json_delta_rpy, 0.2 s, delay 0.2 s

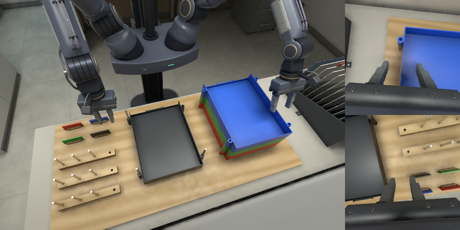R 477 -276 168, 17 -1 -99, -9 -100 0, 30. L 599 392 171, 42 0 -91, 1 -100 0, 60. Base. Camera 861 -148 749, -50 17 -85, 28 96 3

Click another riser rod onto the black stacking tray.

{"right": {"position": {"x": 23.9, "y": -30.9, "z": -18.5}, "rotation": {"roll": -0.3, "pitch": -0.1, "yaw": -2.4}}}
